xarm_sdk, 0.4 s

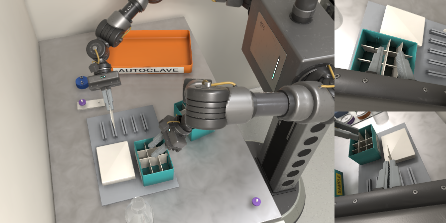R 659 -57 144, -3 84 -54, 100 -2 -9, 1. L 540 134 114, 67 1 -74, 5 -100 3, 28. Camera 657 810 1174, -15 -61 -78, -97 23 0
right.set_servo_cartesian([659.1, -56.9, 143.7, -170.3, -57.0, 80.4])
right.set_gripper_position(11)
left.set_servo_cartesian([540.2, 133.9, 113.8, 177.6, -42.1, 4.7])
left.set_gripper_position(215)

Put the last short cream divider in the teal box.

right.set_servo_cartesian([657.3, -43.7, 156.0, -126.0, -39.6, 23.9])
right.set_gripper_position(4)
left.set_servo_cartesian([545.3, 111.7, 156.6, 149.0, -32.2, 39.1])
